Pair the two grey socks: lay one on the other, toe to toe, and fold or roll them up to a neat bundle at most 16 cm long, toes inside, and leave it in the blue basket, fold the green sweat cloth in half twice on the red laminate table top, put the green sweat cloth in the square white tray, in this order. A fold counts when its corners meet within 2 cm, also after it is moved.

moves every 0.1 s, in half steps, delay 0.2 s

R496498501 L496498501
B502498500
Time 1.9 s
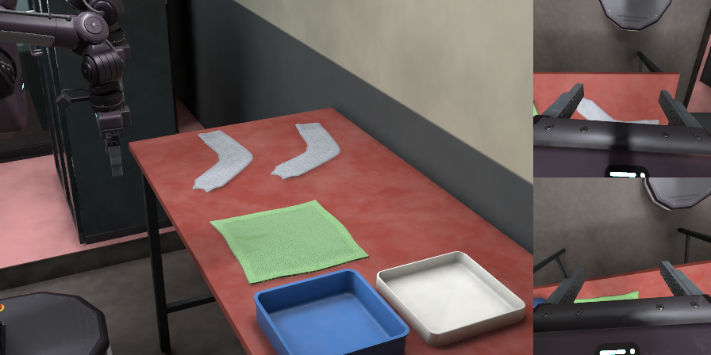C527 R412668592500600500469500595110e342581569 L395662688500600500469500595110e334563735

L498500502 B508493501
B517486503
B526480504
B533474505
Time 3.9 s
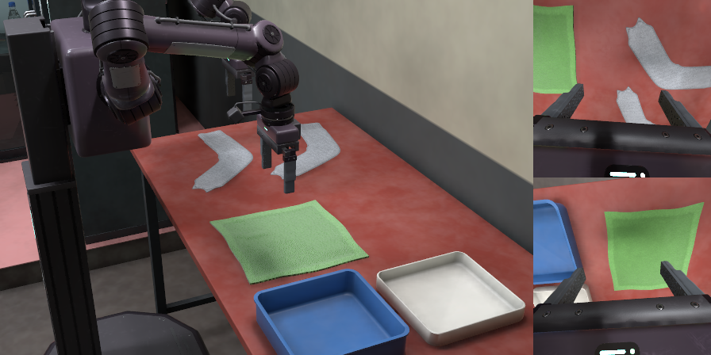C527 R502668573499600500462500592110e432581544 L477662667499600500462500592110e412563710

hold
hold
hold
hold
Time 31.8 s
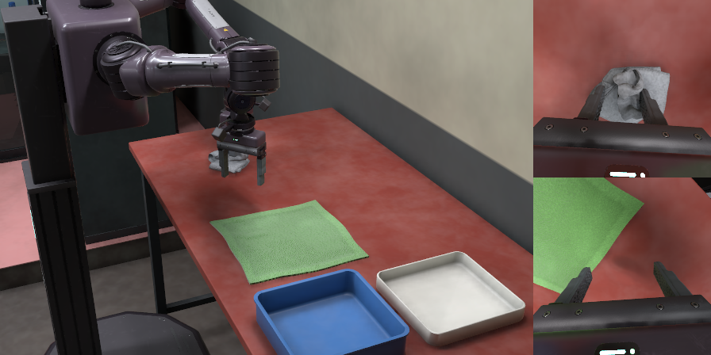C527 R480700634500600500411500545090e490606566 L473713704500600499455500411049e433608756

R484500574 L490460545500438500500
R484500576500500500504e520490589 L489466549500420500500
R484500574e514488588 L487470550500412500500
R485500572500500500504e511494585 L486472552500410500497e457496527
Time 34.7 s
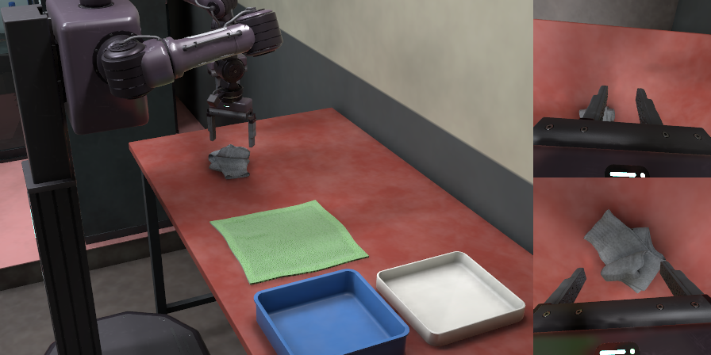C527 R470704698500600500403500526109e490606633 L464691750500600500593500538040e398600774

R508504514500412498460
R508504514500410498460
R508506514500412500463
R510504514502412500500e482480519
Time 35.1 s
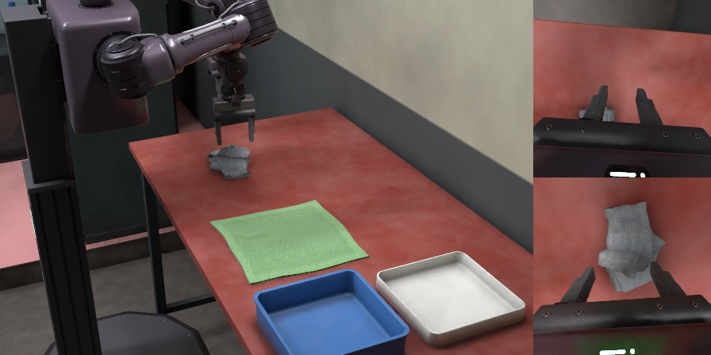C527 R472705701500600500405500469074e487602636 L464691750500600500593500538040e398600774

R508506514502410500500e477478524
R508506514500412500500
R506506511500424500500
R505506507500440500500e494506509
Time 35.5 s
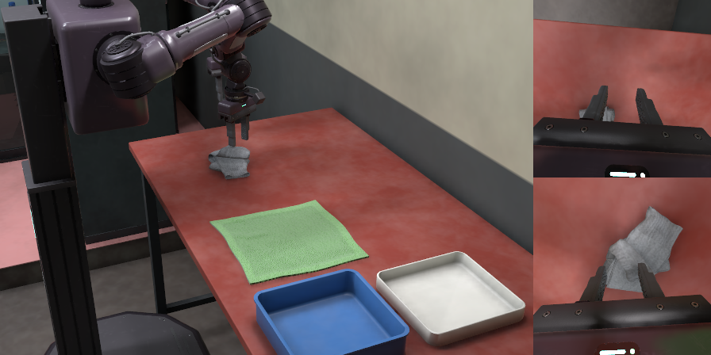C527 R474707705500600500445500416044e483598641 L464691750500600500593500538040e398600774

R502504500500466500500
R498500498502488500500
hold
hold
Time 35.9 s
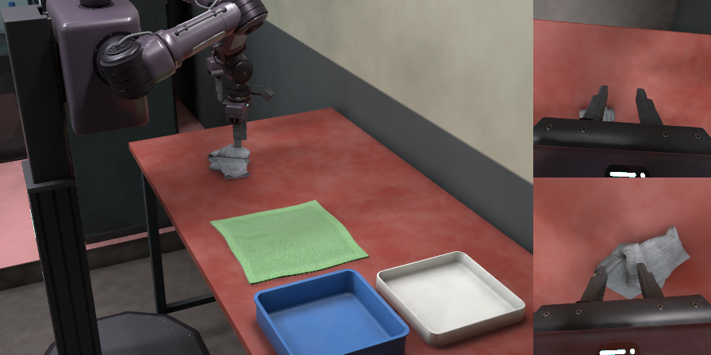C527 R475708707500600500479500402044e481598643 L464691750500600499593500538040e398600774

hold
hold
R497516495500502500496
R497532493e507538507
R497536495e509546506
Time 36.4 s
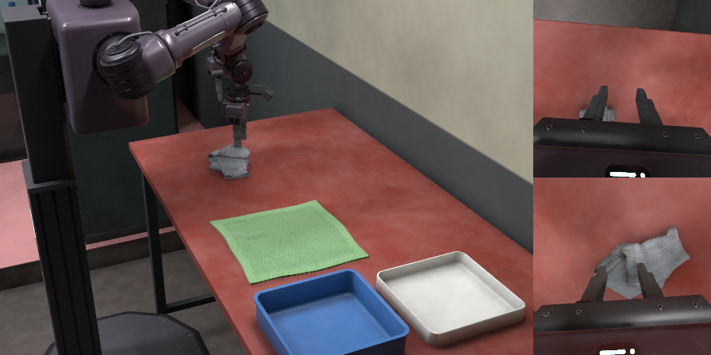C527 R475708707500600500479500402044e482598643 L464691750501600499593500538040e398600774

R499528496500500498487e505536505
R498516489
R497504485500500500487
R497498483
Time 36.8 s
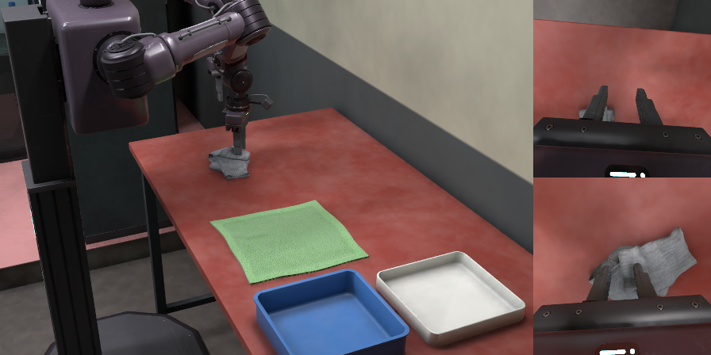C527 R474715706500600500479500402027e483604644 L464691750500600500593500538040e398600774

R495498483500500500493
R495498483500500500493
R497498483
hold
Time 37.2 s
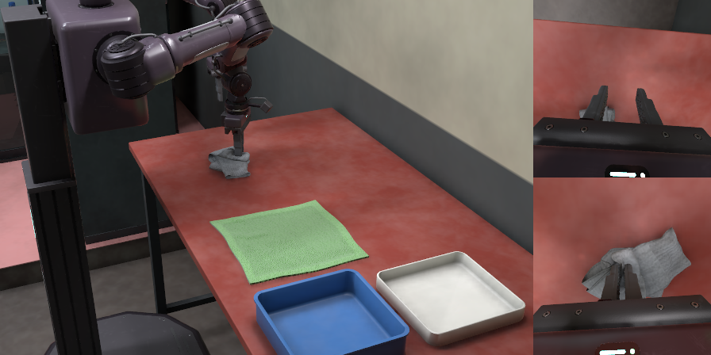C527 R473716703500600500479500402004e485605642 L464691750501600500593500538040e398600774

R497500493
hold
hold
hold
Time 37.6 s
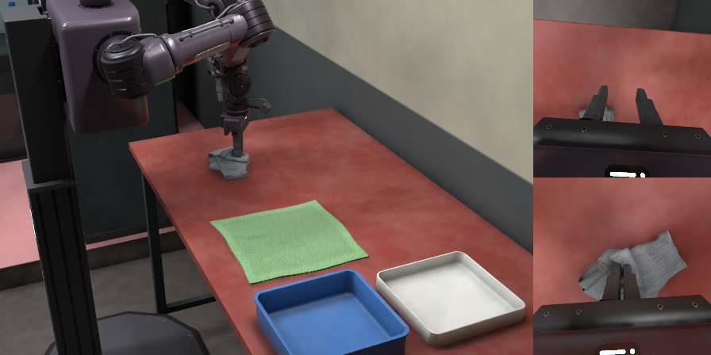C527 R473716701500600500479500402004e485604640 L464691750501600499593500538040e398600774

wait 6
R496492491500492500500
R493486482500482500500
R489488474500476500500
R486494467500474500500
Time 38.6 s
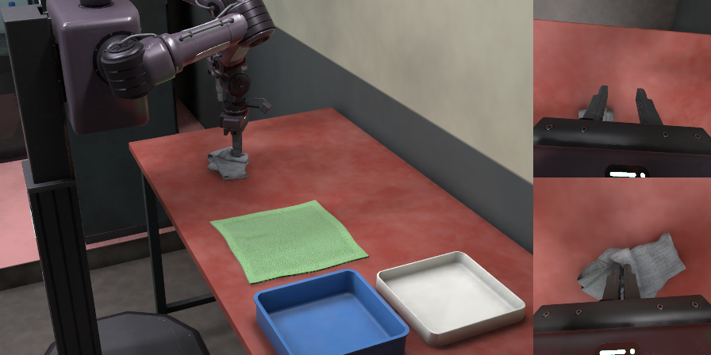C527 R473715700500600500483500401004e486604640 L464691750500600499593500538040e398600774

R486498465500474500500
R486504465500474500500
R489508472500478500500
R492508478500482500510
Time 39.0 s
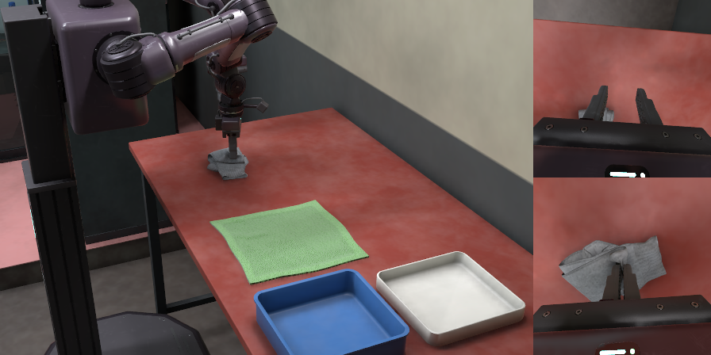C527 R469714693500600499505499400004e487600636 L464691750501600499593500538040e398600774

R495506481
R499504482500498500528
R502502478e504494491
R502502476500500500540
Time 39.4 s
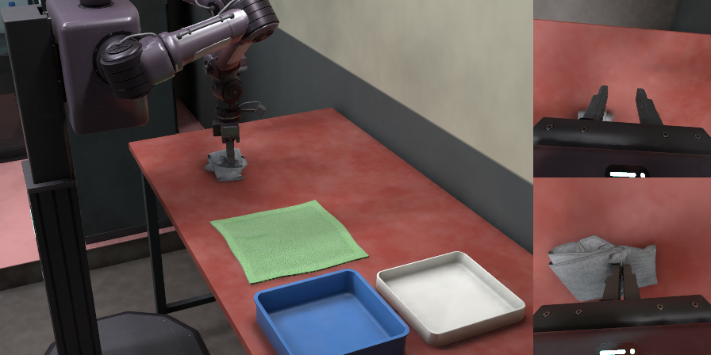C527 R468716689500600499513499401004e488599634 L464691750501600499593500538040e398600774

R501500472502500500535
R504502466500500500536
R506502456
R505502448500500500522
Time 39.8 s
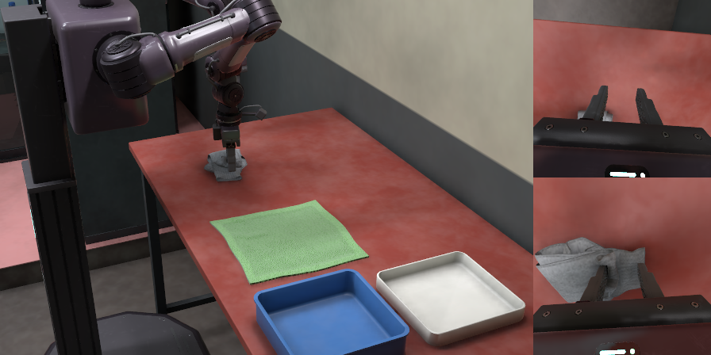C527 R469716684500600500513500401051e489598631 L464691750501600499593500538040e398600774

R506504444
R506502442500500500510
R505496448
R504486458500500500507e504482468
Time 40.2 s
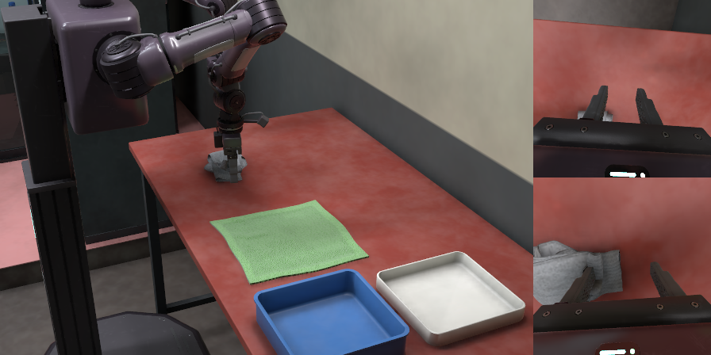C527 R471717673500600500513500401087e492597623 L464691750500600499593500538040e398600774

R503472484500504500500e497476483
R499460516500510500507
R498460544500512500500
R497466560500514500506
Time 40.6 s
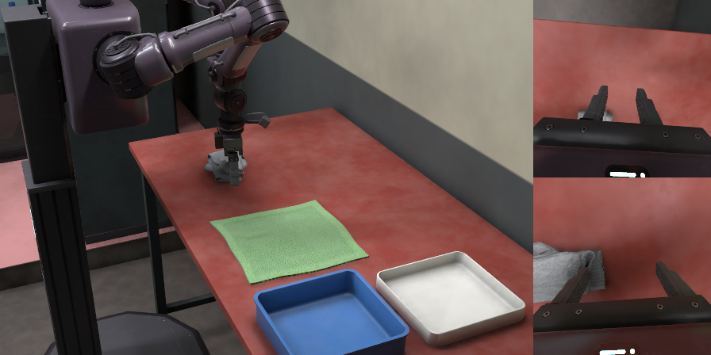C527 R472711668500600500510500400104e492592617 L464691750501600500593500538040e398600774

R496474566500514500500
R498480569500514500500
R498484569500514500500
R496486568500514500500e478506553
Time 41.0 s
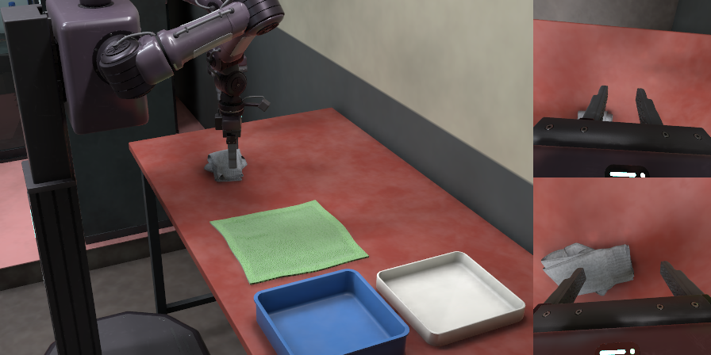C527 R471706681500600500501500400110e490592623 L464691750500600499593500538040e398600774

R497490560500512498500
R498494546500510498500
R498496524502506500500
R499498506
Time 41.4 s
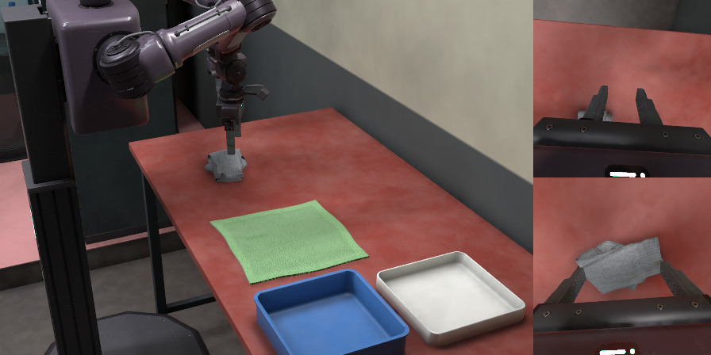C527 R471704696501600499490499401110e485594635 L464691750501600499593500538040e398600774

hold
hold
R485524493500492500500
R471550491500484500500
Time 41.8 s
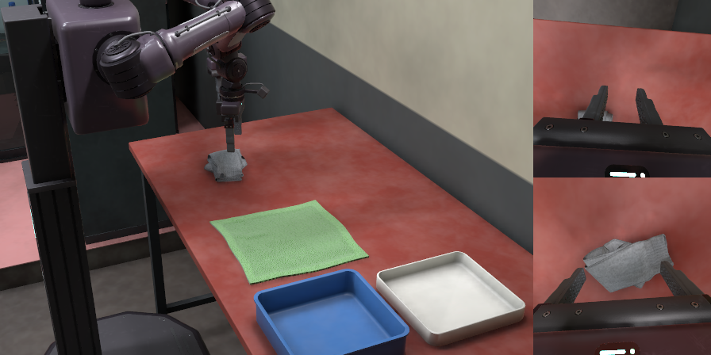C527 R471704697500600500489500401110e485594635 L464691750500600500593500538040e398600774

R469562490500482500500
R475560491500484500500
R485548493500486500500
R493534495500490500500
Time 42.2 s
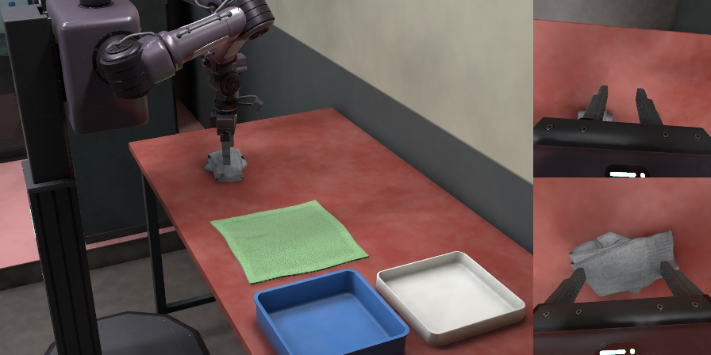C527 R466714696500600500499500400110e485599639 L464691750501600499593500538040e398600774

R496516497e494508511
hold
R499502496500500500490
R499502496500500500490
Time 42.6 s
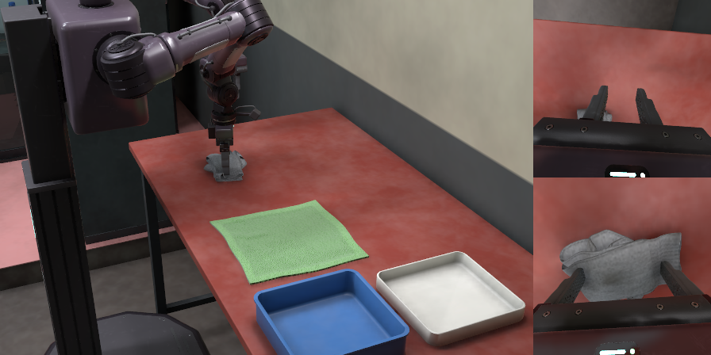C527 R465720696500600500505500400110e484603641 L464691750501600500593500538040e398600774

R499502496500500500490
hold
R499502496498500500490
R499502496498500500490
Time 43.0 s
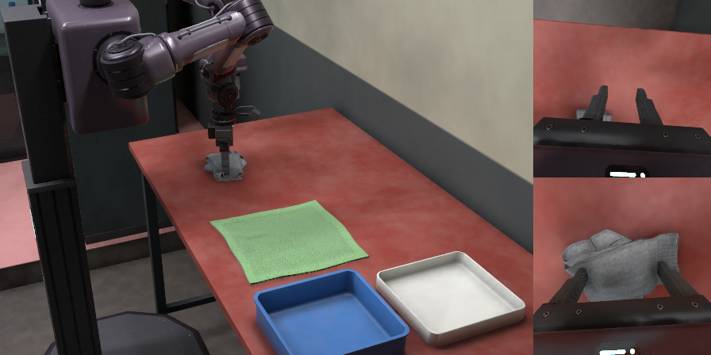C527 R464720696500600501505501400100e485603641 L464691750501600499593500538040e398600774

R499502496498500500490
R499502496498500500490
R499502496498500500490
R499502496500500500490
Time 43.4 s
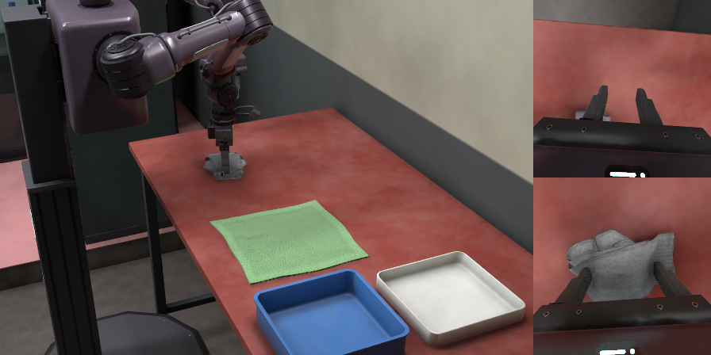C527 R464720696500600500506500400089e484603642 L464691750501600500593500538040e398600774

R499502494500500500490
R499502494498500500490
R501502496498500500490
R501502496498502500490
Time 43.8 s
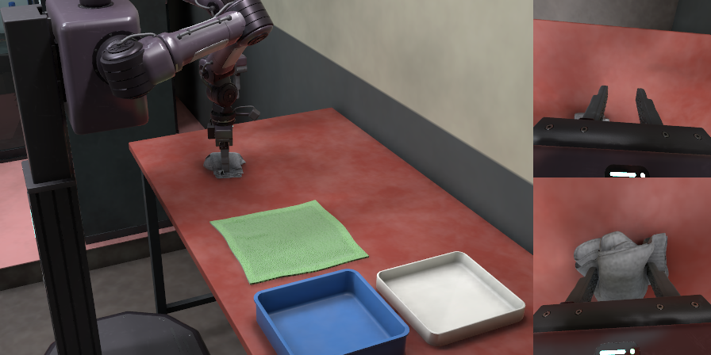C527 R464720696500600501506501400070e484603641 L464691750501600500593500538040e398600774

R499502496498502500490
R499502496498500500490
R499502496500500500490
R499502494500500500490
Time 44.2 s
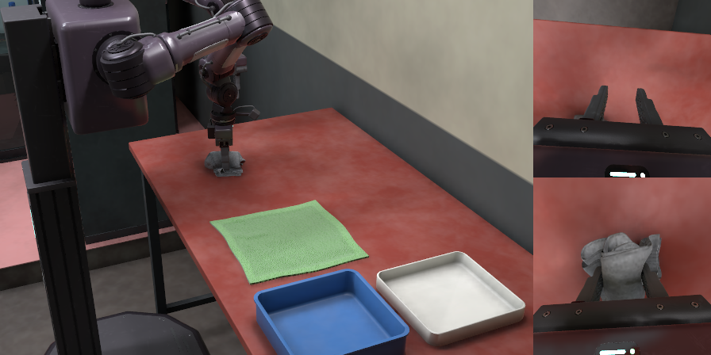C527 R464720696501600500506500400051e484603642 L464691750501600500593500538040e398600774

R499502494498500502490
R501502496498500502490
R501502496500500500490
R499502496500500500490
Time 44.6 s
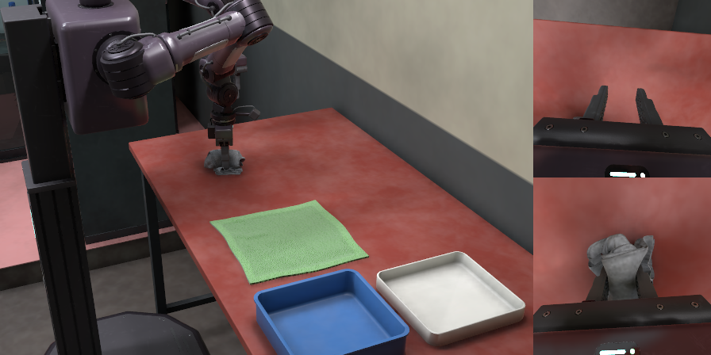C527 R464720696500600500506500400033e484603641 L464691750501600500593500538040e398600774

R499502496500502500490
R499502496498502500490
R499502496498500500490
R501504496500500500490
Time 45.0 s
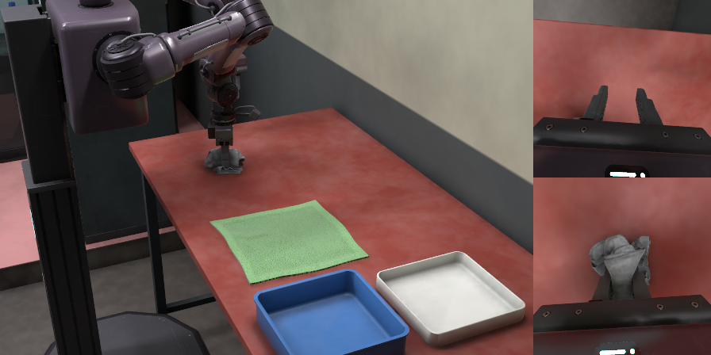C527 R464720696500600500505500400022e484603641 L464691750501600500593500538040e398600774

R501504496500500500490
R499502496500500500490
R499502496500500500490
R499498496
R499474496
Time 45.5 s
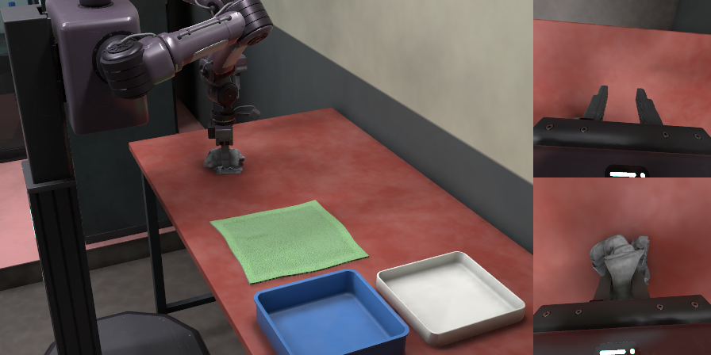C527 R464720696500600500506500400021e484603641 L464691750501600500593500538040e398600774

R503444492
R527420474
R550410448e517432428
R565422420e519436406
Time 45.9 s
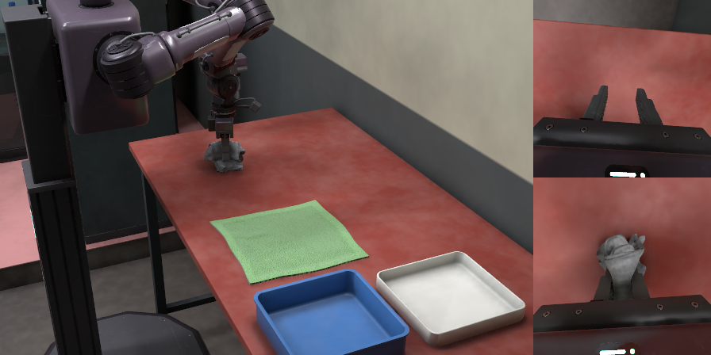C527 R465712695500600500506500400020e485599639 L464691750500600499593500538040e398600774

R569444401e519450394
R568460393e517466387
R569468389e509474386
R566474386e508496379
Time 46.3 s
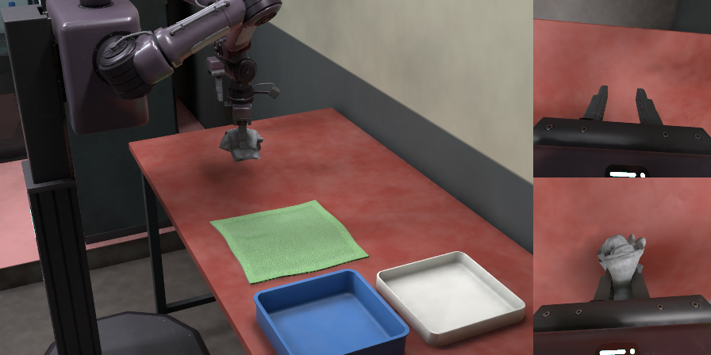C527 R482696674500600500506500400020e490584612 L464691750501600500593500538040e398600774

R564478386e510528370
R564484382e502544366
R563486377e484536375
R561488379e473536381
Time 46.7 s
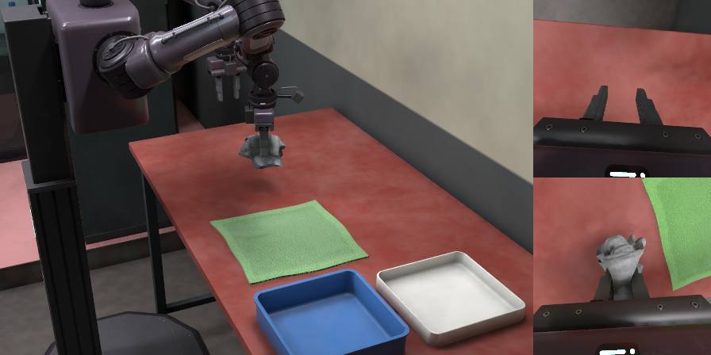C527 R494692652500600500506500400020e491585591 L464691750501600499593500538040e398600774

R560488381e466538396
R559490379e460532409
R557492378e456526421
R555494378e455526433
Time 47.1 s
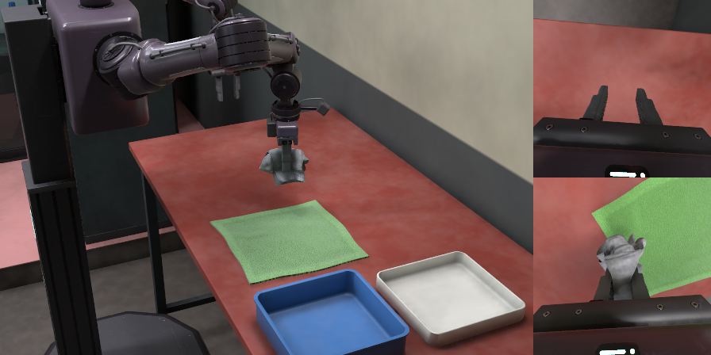C527 R508689626499600500506500400020e485593563 L464691750500600500593500538040e398600774

R555496376e457528443
R553496376e462526454
R551496377
R549498375
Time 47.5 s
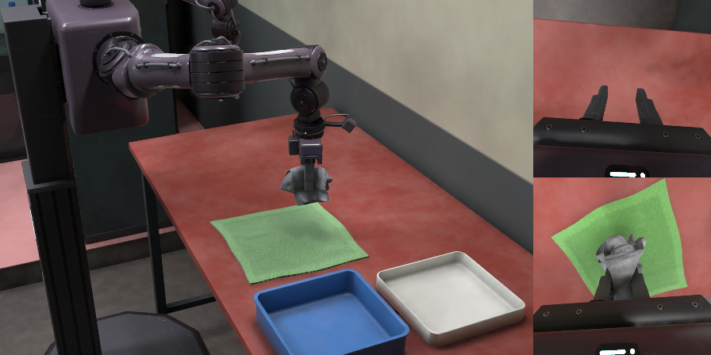C527 R521689596499600501506501400020e472602544 L464691750500600500593500538040e398600774

R545500374
R541500373
R540500371
R536500370
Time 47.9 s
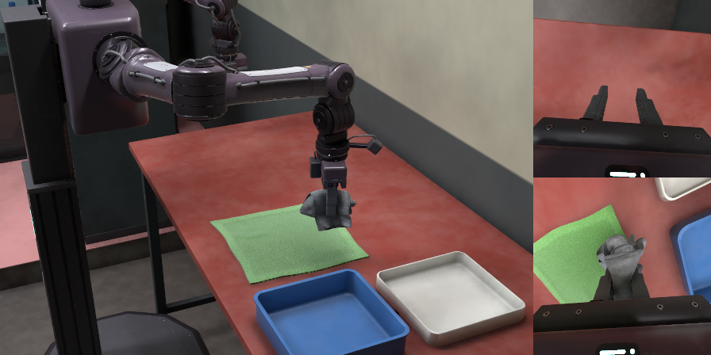C527 R530689572499600501506501400020e467607539 L464691750500600500593500538040e398600774

R530502369
R522504368
R512506368e515508509
R493510371
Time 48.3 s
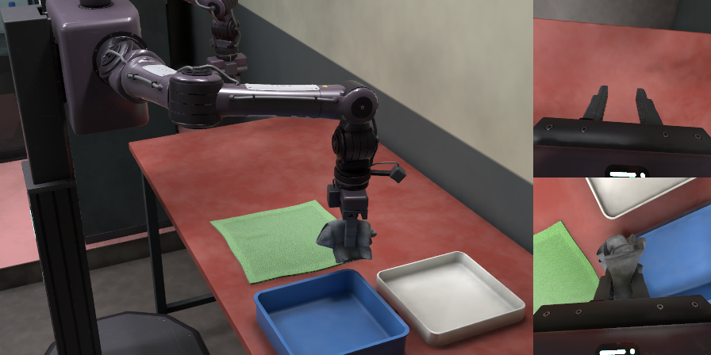C527 R537691539499600501506501400020e465610538 L464691750500600500593500538040e398600774

R475512380
R467508415
R464504453
R465502471e473510483 L498500502500498500500
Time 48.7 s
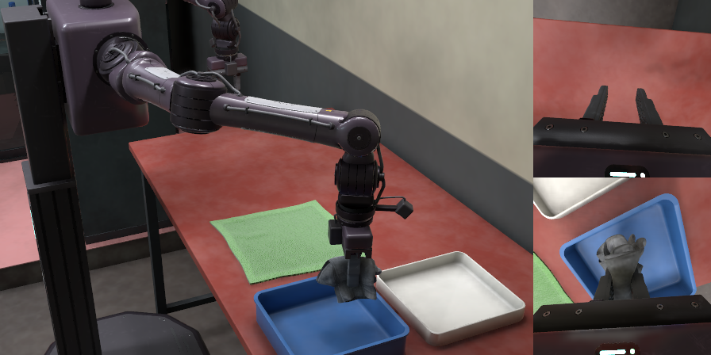C527 R533694514500600501506501400020e464613537 L464691750500600500593500538040e398600774

R473502483e482502489
hold
hold
hold
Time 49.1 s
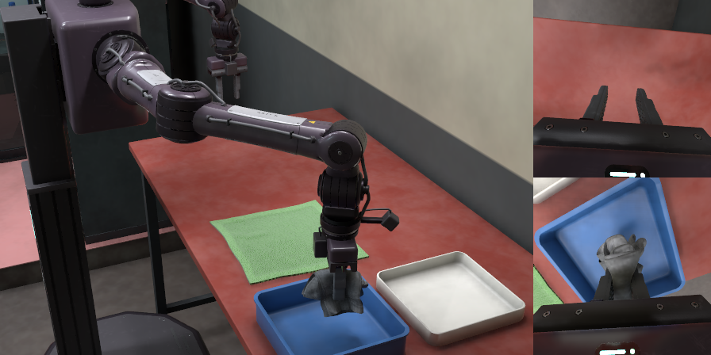C527 R528695510500600500506500400020e460614534 L464691750500600500592500539040e398599774

hold
hold
hold
hold
hold
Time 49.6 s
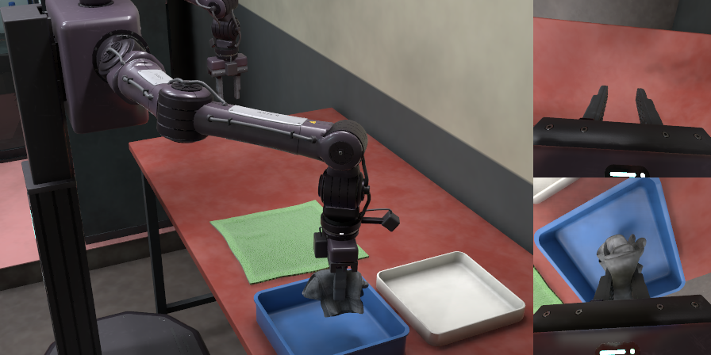C527 R528695510500600500506500400020e460614534 L464691750500600500592500539040e398599774

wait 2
R491518504500502500500
R484542507
R480558507
R484562507
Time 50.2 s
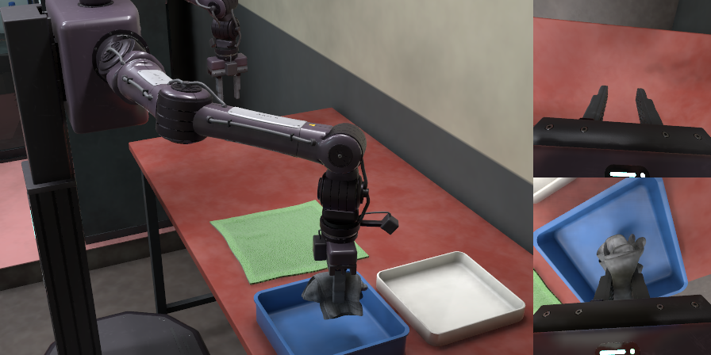C527 R528698511500600500505500400020e460615534 L464691750500600500592500539040e398599774

R486564508500502498500
R489562506
R493550503
R495534503500500498540e515504509
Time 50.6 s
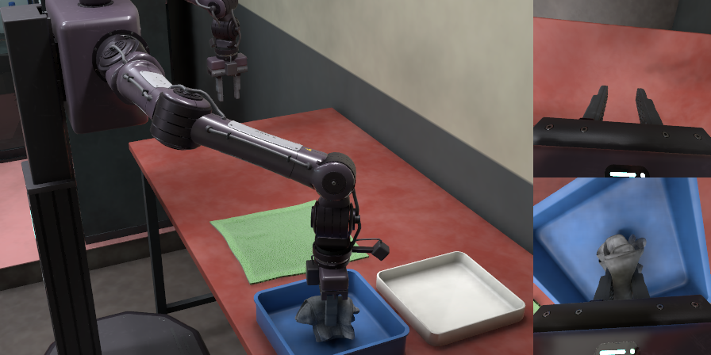C527 R525714512500600500504500400020e459617533 L464691750500600500592500539040e398599774

R498516502e508506503
Re506504503
R498500502500500500500
hold
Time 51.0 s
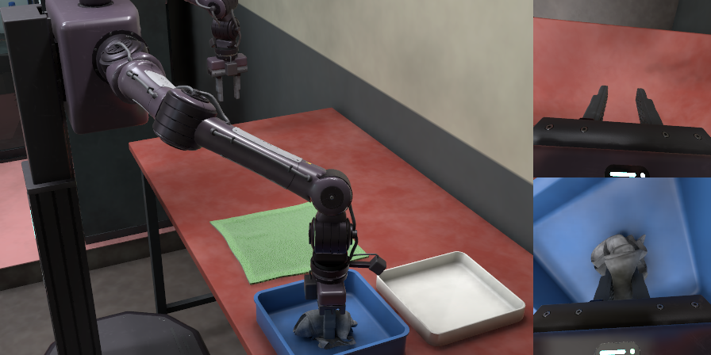C527 R525719512501600500505500400020e460618534 L464691750500600500592500539040e398599774

R498500500
hold
hold
hold
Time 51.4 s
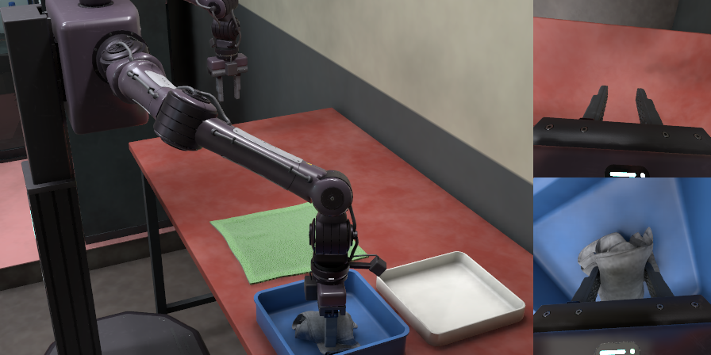C527 R525719512500600500505500400060e460618534 L465691750500600500592500539040e398599774

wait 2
R498496502500500500506
R498486502
R498472502498500500515
R496452501
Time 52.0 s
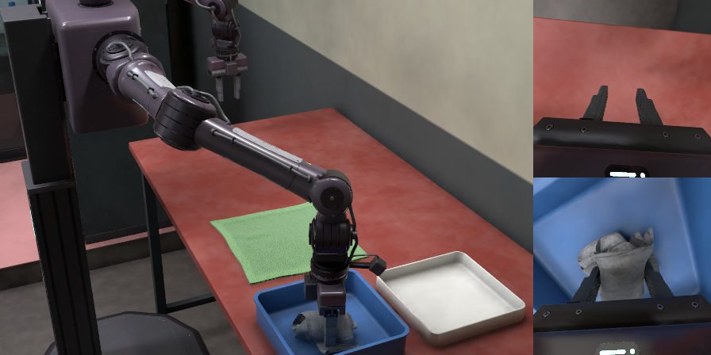C527 R524719512500600500505500400060e460618534 L464691750500600500592500539040e398599774

R496436501500500500525
R496428501
R498434502
R498460502
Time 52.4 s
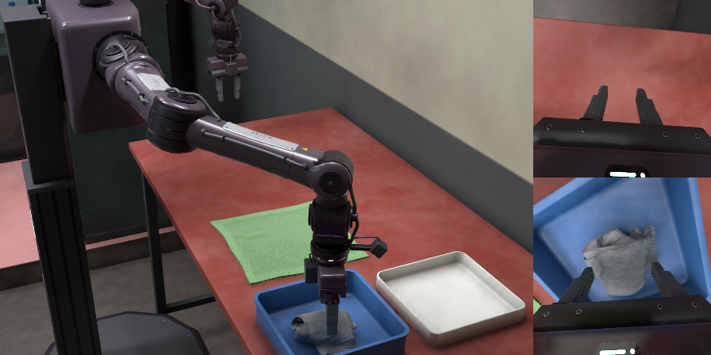C527 R524706512500600500505500400085e455618532 L464691750500600500592500539040e398599774

hold
hold
hold
hold
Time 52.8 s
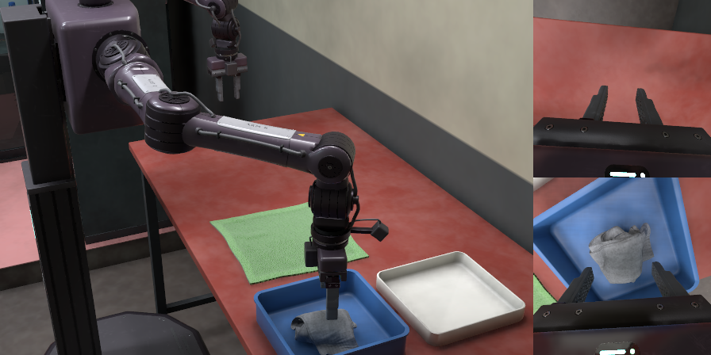C527 R524701512500600500505500400085e455618531 L464691750500600500592500539040e398599774

R496496501
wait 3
Re506496503
hold
hold
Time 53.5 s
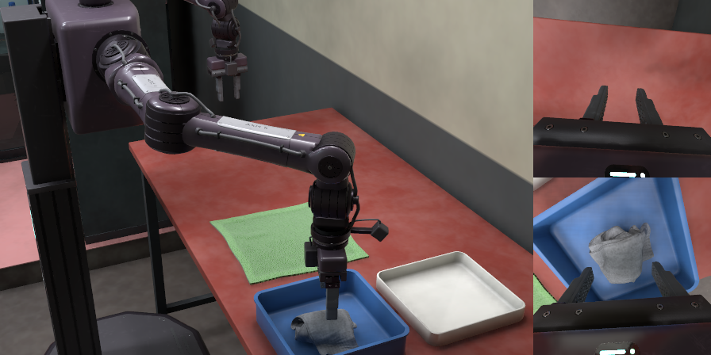C527 R524701512500600500504500400085e455618531 L464691750500600500592500539040e398599774

Re506498501
Re504498503
Re504498503
Re504498503
Re506498503
Re506498503
Re506498501
Re506498501
Re506498501
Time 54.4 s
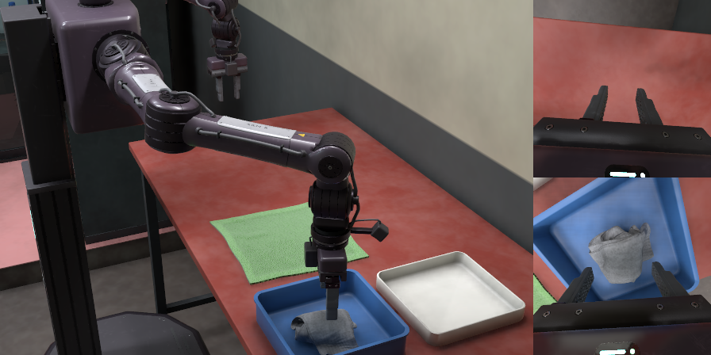C527 R524701512500600500504500400085e455618531 L464691750500600500592500539040e398599774

Re506498501
Re506498501
Re506498501
Re506498501
Re506498501
Re506498501
Re509452506
Re513442508
Re514428511
Re518414513
Re521398518
Re526382523
R498496502500500500505e519406516
R498484502e511434508
R498472502e512406512 Le504498499
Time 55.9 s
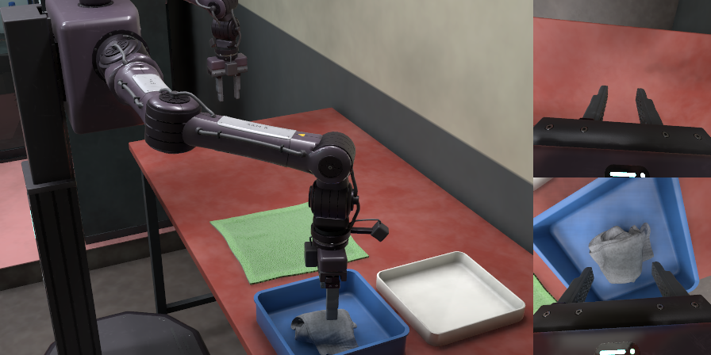C527 R524701512500600500504500400085e455618531 L464691750500600500592500539040e398599774

R498482502e530360534
hold
R526444515
R541440530494484499500
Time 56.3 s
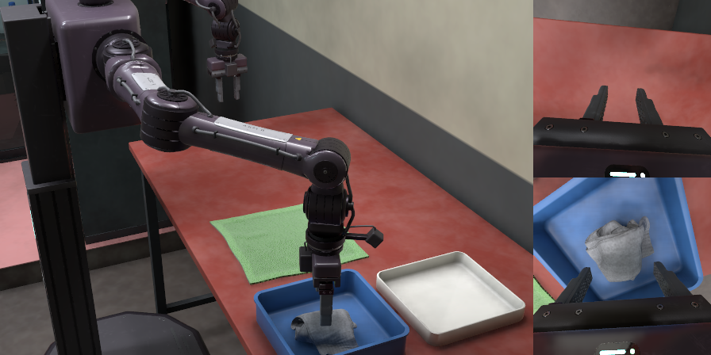C527 R521704510500600502500502400090e453617530 L464692750500600500592500539040e398599774

hold
hold
hold
hold
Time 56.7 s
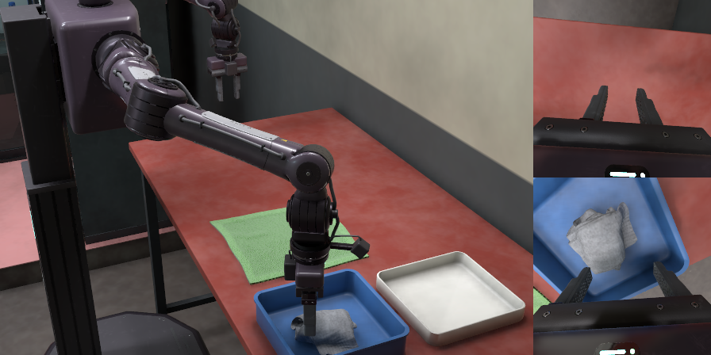C527 R516701503502600501493501400090e449609529 L464691749500600500592500539040e398599774

hold
hold
hold
hold
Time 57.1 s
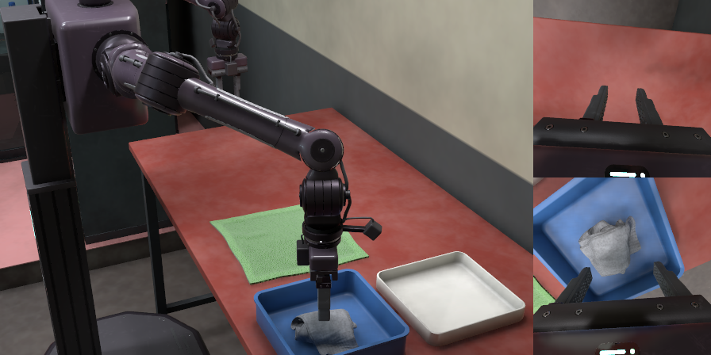C527 R522696508502600499501499400090e455600534 L464691750500600500592500539040e398599774

hold
hold
hold
R495498503
